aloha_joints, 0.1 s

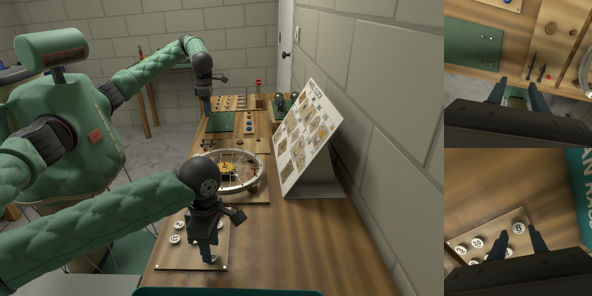R joints 103 76 -99 112 -86 92 -133, 664 -499 37, 0 0 -100, -19 -98 0, 42. L joints 116 51 -101 128 108 -88 77, 572 165 129, 0 0 -100, 2 -100 0, 45. Torso joints 510. Base. Camera 780 -947 559, -13 87 -48, 99 10 -8
[2.030, 0.891, -1.759, 2.241, 1.893, -1.532, 1.336, 0.41, 1.801, 1.334, -1.721, 1.961, -1.495, 1.612, -2.326, 0.38, 0.510, 0.000, 0.000, 0.000]

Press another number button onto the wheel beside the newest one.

[2.030, 0.891, -1.759, 2.241, 1.893, -1.532, 1.336, 0.41, 1.801, 1.334, -1.720, 1.961, -1.495, 1.612, -2.326, 0.38, 0.510, 0.000, 0.000, 0.000]
